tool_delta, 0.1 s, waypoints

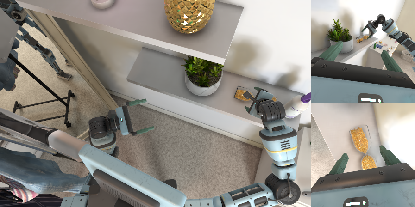R 347 987 402, -2 80 60, 40 -54 74, 89. L -127 856 298, 96 9 28, 26 13 -96, 110. Camera 1075, -10 92 37, 99 11 0

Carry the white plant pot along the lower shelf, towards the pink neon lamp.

R515505505505507504511 L474475539504499497500
